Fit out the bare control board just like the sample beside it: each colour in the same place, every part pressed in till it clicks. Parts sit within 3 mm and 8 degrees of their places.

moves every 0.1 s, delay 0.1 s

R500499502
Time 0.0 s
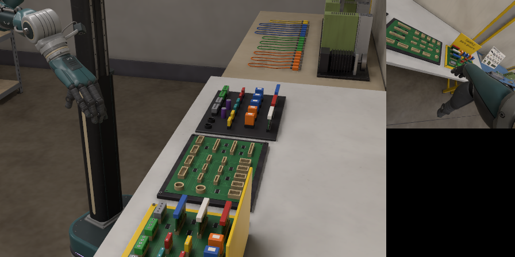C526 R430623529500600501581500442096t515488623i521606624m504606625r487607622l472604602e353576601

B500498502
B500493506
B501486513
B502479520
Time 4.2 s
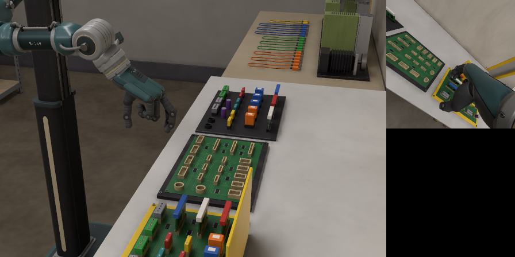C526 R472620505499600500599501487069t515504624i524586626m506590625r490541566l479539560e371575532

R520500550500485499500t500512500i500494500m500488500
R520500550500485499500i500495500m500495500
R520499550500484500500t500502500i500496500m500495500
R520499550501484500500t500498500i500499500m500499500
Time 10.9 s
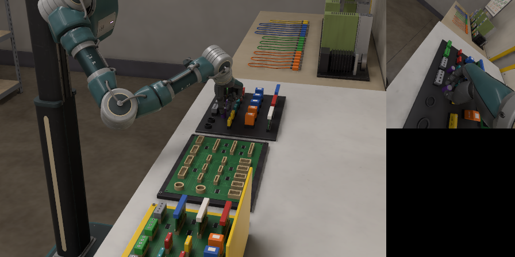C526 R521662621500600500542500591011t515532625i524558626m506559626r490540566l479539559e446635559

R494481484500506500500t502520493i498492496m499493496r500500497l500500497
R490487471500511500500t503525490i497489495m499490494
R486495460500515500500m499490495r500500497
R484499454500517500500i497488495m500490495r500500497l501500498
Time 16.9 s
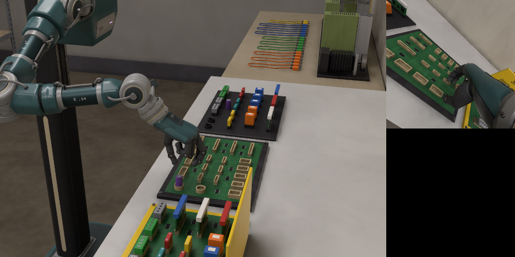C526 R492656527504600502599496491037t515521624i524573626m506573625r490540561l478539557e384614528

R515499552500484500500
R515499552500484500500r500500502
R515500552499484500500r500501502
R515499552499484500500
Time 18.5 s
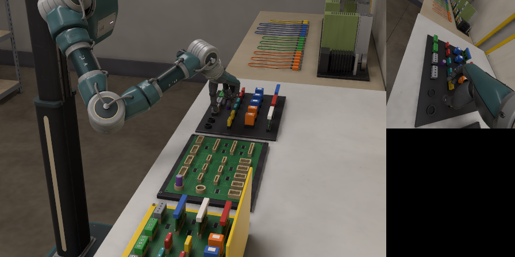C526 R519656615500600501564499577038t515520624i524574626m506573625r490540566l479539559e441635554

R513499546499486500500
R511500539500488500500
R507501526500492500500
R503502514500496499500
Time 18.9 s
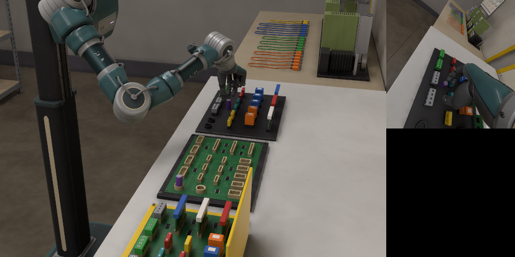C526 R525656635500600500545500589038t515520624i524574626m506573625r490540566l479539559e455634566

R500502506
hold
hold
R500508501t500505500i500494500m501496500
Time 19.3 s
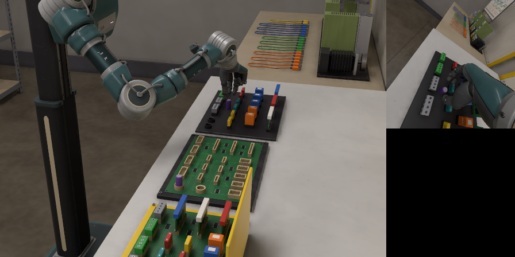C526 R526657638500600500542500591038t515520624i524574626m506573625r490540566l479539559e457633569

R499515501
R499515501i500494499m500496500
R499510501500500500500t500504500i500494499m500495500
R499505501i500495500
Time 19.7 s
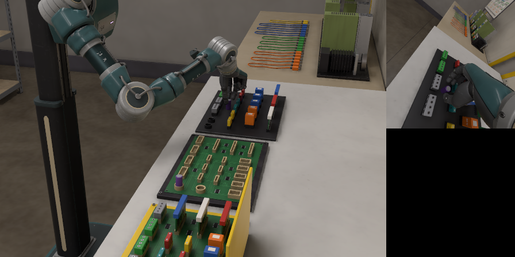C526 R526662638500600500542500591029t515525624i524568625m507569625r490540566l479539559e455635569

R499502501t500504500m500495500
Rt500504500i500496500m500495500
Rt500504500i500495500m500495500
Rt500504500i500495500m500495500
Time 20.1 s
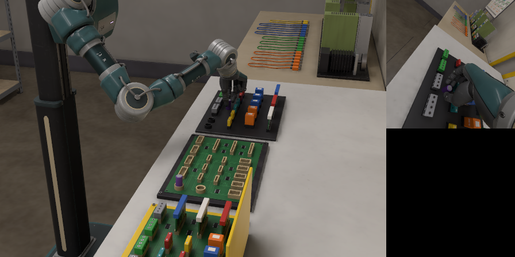C526 R526663638500600500542500591019t515529624i524562625m506563625r490540566l479539559e455635569

R499499501t500504500i500495500m500495500
R499493501t500504500i500495500m500495500
R499486499t500499500m500499500
R498478492500503500500t501509497i499496498m500497498r500500499
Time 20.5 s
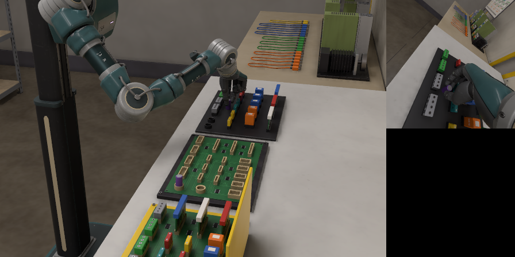C526 R526662638500600500542500591011t515531625i524557626m506558626r490540566l479539559e455635569

R496473482500506500500t502519494i498493497m499493496r500500497l500500498
R493478468500510500500t503522492i498492496m499492495l501500497
R491487457500513500500t502516495i498493497m499493497r500500497
R489495451500515500500t502517495i498491497m500492497r500500497l501501497
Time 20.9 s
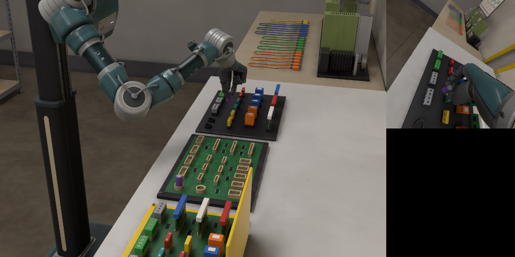C526 R525652630500600500550500587008t515534624i524557625m506557625r490540564l479539557e453633563

R489499450500516500500t502518493i498490496m500491496
R489500450500517501500t502520493i498489496m500490496r500500497l500500498e467501475
R490500449500517501500r500501497l500500498
R489500449499516500500t502521492i497488495m499489495l500500498
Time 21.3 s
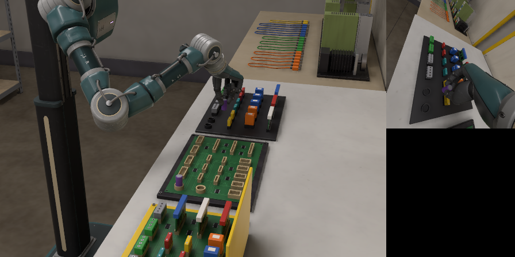C526 R520651608500600501569499572008t515534624i524557625m506557625r490540560l479540555e440633550

R489500449499516500500t502522492r500501498l500501498
R489500449500516500500r500501498
R490500449500516500500l500501499
R490499449500516500500
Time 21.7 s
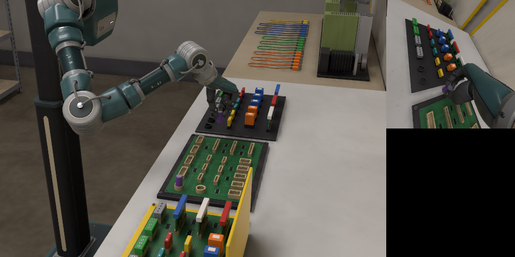C526 R516651585500600501585499553007t515534624i523557625m505557625r490541557l479540552e425630540

R489499449500516501500r499501499l500501499
R489500449499516501500
R490500449499517500500
R490500449499517500500
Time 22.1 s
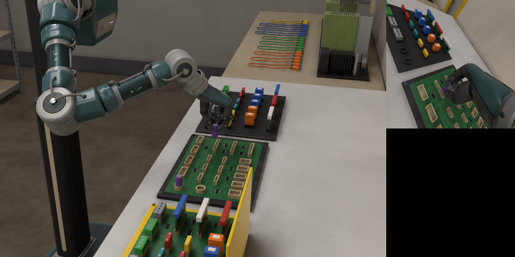C526 R511651562500600501595500531007t515534624i523557625m505557625r490542556l478542551e413625533

R489499449500516500500
R489499449500516500500
R489500449499516500500e483491495
R490500449499516500500
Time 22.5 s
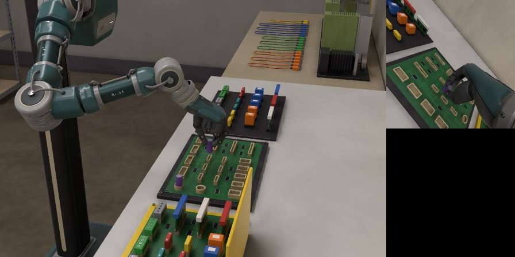C526 R508651542500600501600500510007t515534624i523557625m505557625r490542556l478542551e403619529

R490501450499516500500
R490506454499515500500
R491511462500513500500
R494512475500509500500
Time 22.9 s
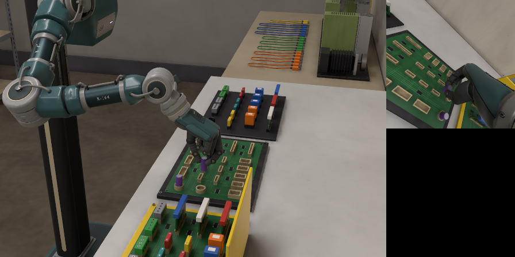C526 R503653517500600501599500483007t515534624i523557625m505557625r490542556l478542551e397616527

R497511487499504500500
R499506496
hold
hold
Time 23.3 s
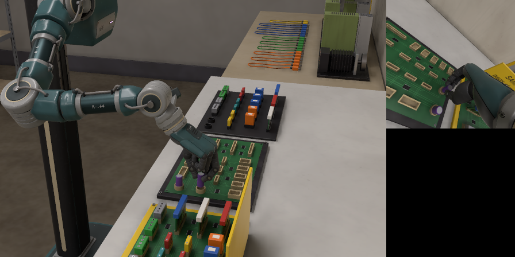C526 R501657509500600501597500475007t515534624i523557625m505557625r490542556l478542551e396617528

R499499502
R499499502500501500500
R499499502500501499500
R498500502500500497500
R498501502499499496500
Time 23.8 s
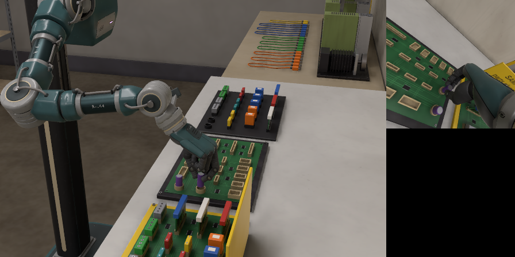C526 R501657509501600500597499474007t515534624i523557625m505557625r490542556l478542551e396617528

R499502502t501521492r500501500
R499503502
R500504501
R500506501
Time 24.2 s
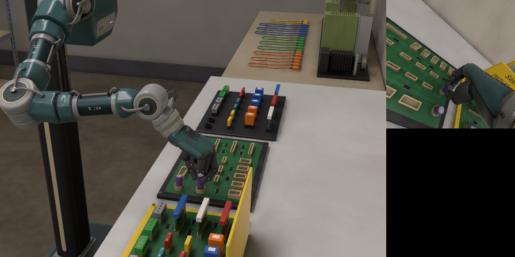C526 R501659509504600500597496475007t514534624i523556625m505557625r490543556l478542551e394618528

R499509502
R499512501
R499516501
R499516501
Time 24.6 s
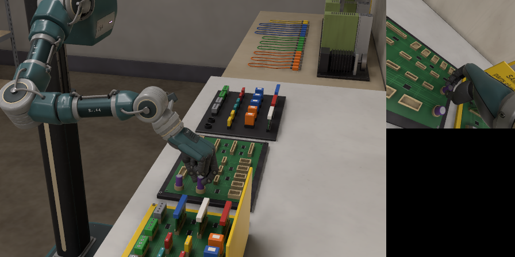C526 R501660509505600499597495475007t514534624i523556625m505557625r490543556l478542551e394619529

R499513501501500501500
R499508501t504522491
R499503502
R499500502
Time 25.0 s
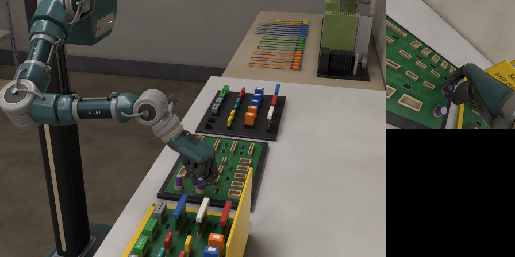C526 R501662509505600500597495475007t514534624i523556625m505557625r490543556l478542551e395619529

R499498502
R499498502
R499498502
hold
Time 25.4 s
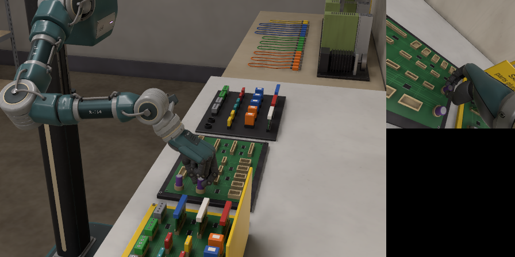C526 R501661509504600500597496475007t514534624i523556625m505557625r490543556l478542551e394619529

hold
R499499502t501511497i499494498m500495498
Rt500499500i500499500m500499500
R499495502i500501500m500501500
R499491503t500499500i500502500m500502500
R500490511t500499499i500502499m500502499
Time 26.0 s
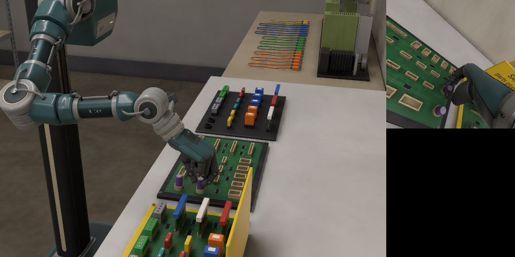C526 R501661509504600500597496475011t514532624i524557626m505558626r490543556l478542551e394619529

R502493521t500498500i500503500m500502499
R503498535t501492500i500510500m500508499r500499502l500499503
R505500546500500501500t501488501i500514501m501514500r500498506
R506500552i500512500m501511500r500499505l501498506
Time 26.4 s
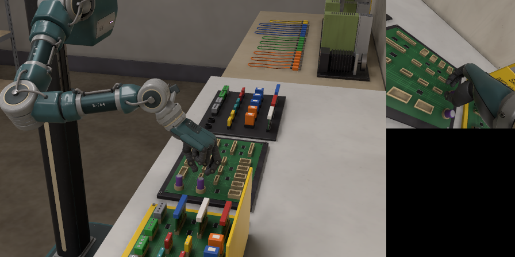C526 R502658520504600500597496475022t514527624i524564625m505565625r490542557l478541552e394619529

R506499554l500500503
R505499554t500498500r500500502l500500503
R505499554500500501500r500500502l500500502
R506499554r500500502
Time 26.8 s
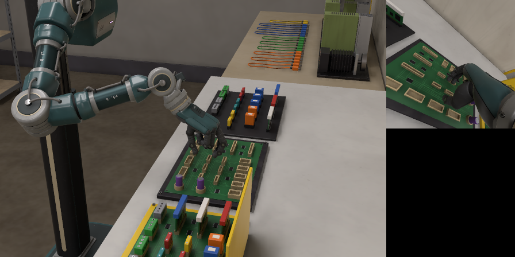C526 R505658543503600500597497474039t515520624i524574625m506573625r490541562l478540557e399627534

R506500555r500500502
R506500555l501500501
R506499554500500501500
R506499554r500499501
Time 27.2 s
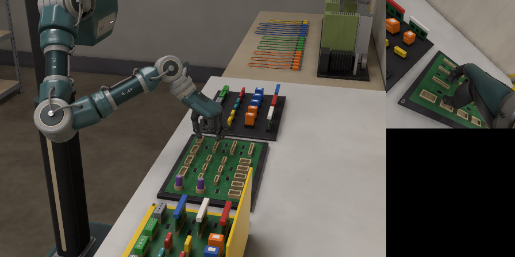C526 R508658567502600500597498474039t515520624i524574625m506573625r490541565l478540559e409636542

R505500554l500499501
R505500555r500499501
R506500554500500501500
R506499554
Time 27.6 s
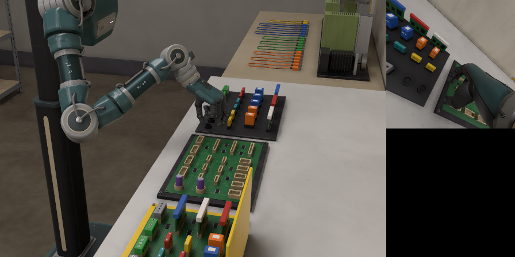C526 R511658590502600500597498474039t515520624i524574625m506573625r490540566l478539560e421644554

R506500554
R505500554
R505499554
R505499549500500501500
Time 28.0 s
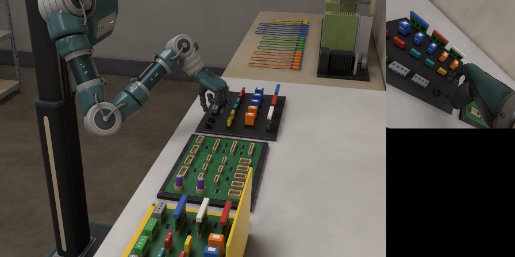C526 R514658613501600500597499474039t515520624i524574625m506573625r490540566l478539560e432649569

R504500542e519501527
R503501528
R501502515
R500501506
